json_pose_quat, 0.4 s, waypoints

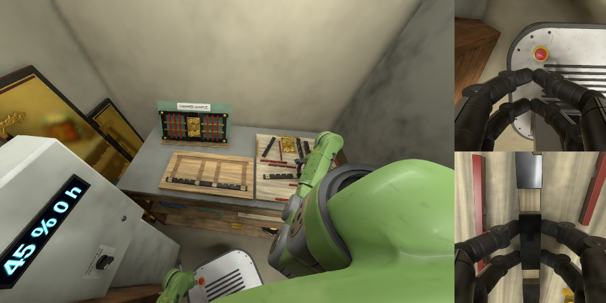R 330 -559 805, 0 0 -100, 94 -35 0, 16, tips 19 -15 146, 18 16 147, -18 16 146, -18 -16 146. L 158 157 492, 0 0 -100, 0 -100 0, 0, tips 18 9 146, 18 -4 146, -18 -6 146, -18 7 146. Base. Head -22 50. Camera 102 -31 1498, 59 -24 -77, -38 -92 0
{"right": {"position": [0.330, -0.559, 0.805], "rotation": [0.001, 0.823, 0.569, 0.001], "gripper": 0.016, "thumb": [0.019, -0.015, 0.146], "index": [0.018, 0.016, 0.147], "middle": [-0.018, 0.016, 0.146], "ring": [-0.018, -0.016, 0.146]}, "left": {"position": [0.158, 0.157, 0.492], "rotation": [0.001, -1.000, 0.000, 0.000], "gripper": 0.000, "thumb": [0.018, 0.009, 0.146], "index": [0.018, -0.004, 0.146], "middle": [-0.018, -0.006, 0.146], "ring": [-0.018, 0.007, 0.146]}, "base": [0.000, 0.000, 0.000], "head": [-0.391, 0.879]}

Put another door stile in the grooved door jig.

{"right": {"position": [0.339, -0.526, 0.832], "rotation": [0.003, 0.765, 0.644, 0.004], "gripper": 0.001, "thumb": [0.019, 0.005, 0.136], "index": [0.018, -0.013, 0.132], "middle": [-0.018, -0.011, 0.133], "ring": [-0.018, 0.010, 0.133]}, "left": {"rotation": [0.000, -1.000, 0.000, 0.000], "thumb": [0.018, 0.006, 0.145], "index": [0.018, -0.001, 0.145], "middle": [-0.018, -0.003, 0.144], "ring": [-0.018, 0.003, 0.144]}}
